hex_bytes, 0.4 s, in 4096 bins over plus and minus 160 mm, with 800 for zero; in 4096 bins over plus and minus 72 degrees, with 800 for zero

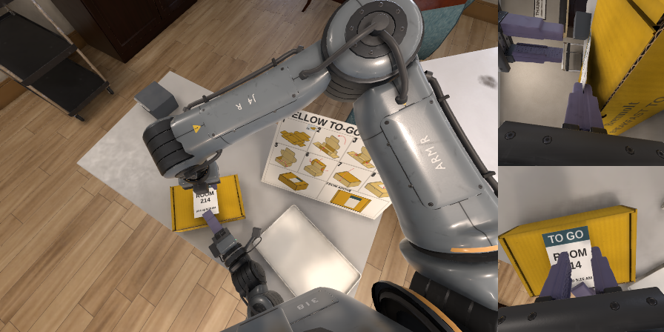R -125 551 150, 1 100 -1, 98 -1 19, 30. L -124 590 66, -61 12 78, 3 99 -13, 0. Base. Head -20 69. Camera 1486, 0 93 36, 100 0 0

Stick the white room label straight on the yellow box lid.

84F74D9F38058087F8AE37FA8397F4800800800FF2800800800800800
